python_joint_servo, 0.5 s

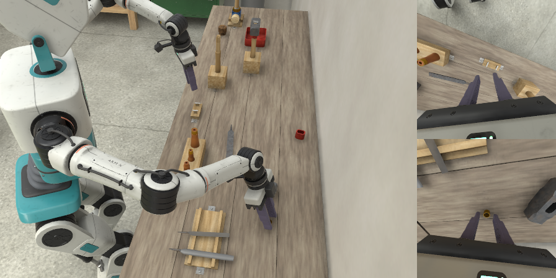R joints 89 51 -106 73 -105 67 -107, 597 -449 806, 24 -24 -94, 71 71 -1, 39. L joints 120 26 -120 89 -71 70 -126, 543 140 958, 18 0 -98, 1 100 0, 39. Torso joints 316. Base. Camera 175 -1013 1813, 26 68 -69, 93 -36 0
right.servo_j([1.551, 0.893, -1.848, 1.269, -1.840, 1.170, -1.871])
right.gripper.move(0.039)
left.servo_j([2.089, 0.454, -2.094, 1.545, -1.234, 1.225, -2.198])
left.gripper.move(0.039)
torso.move(0.316)
base.move(0.000, 0.000, 0.000)

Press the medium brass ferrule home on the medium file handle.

right.servo_j([1.533, 0.892, -1.852, 1.271, -1.858, 1.146, -1.851])
right.gripper.move(0.025)
